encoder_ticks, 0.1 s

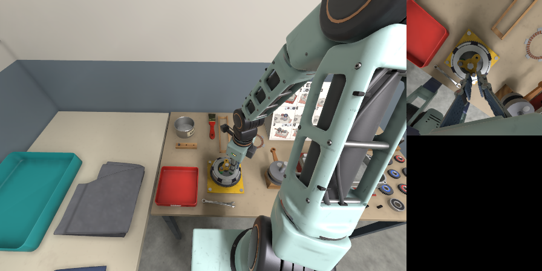R joints 15 23 19 137 -21 22 -33, 352 17 121, 0 0 -100, 82 -57 0, 16. Torso joints 402. Base. Camera -4 136 753, 63 1 -77, 2 -100 0
2216,2314,2269,3610,1811,2294,1678,16,402,0,0,2048

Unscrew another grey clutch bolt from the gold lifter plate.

2131,2301,2183,3616,1903,2284,1928,16,402,0,0,2048
